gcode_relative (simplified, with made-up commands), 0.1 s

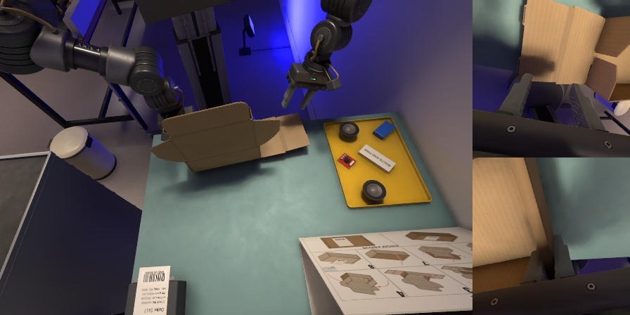R 464 -160 899, 1 8 -100, -16 -98 -8, 9. L 520 184 972, 4 -34 -94, -18 -93 33, 52. Base. Camera 944 -91 1522, -49 8 -87, 31 95 -9

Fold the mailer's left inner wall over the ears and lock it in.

T1 G91 G1 X0.4 Y-0.4 Z3.0 A1.2 B-0.3 C-0.3 S0.0
T2 G91 G1 X2.0 Y14.4 Z-2.4 A-2.5 B1.6 C0.2 S52.0
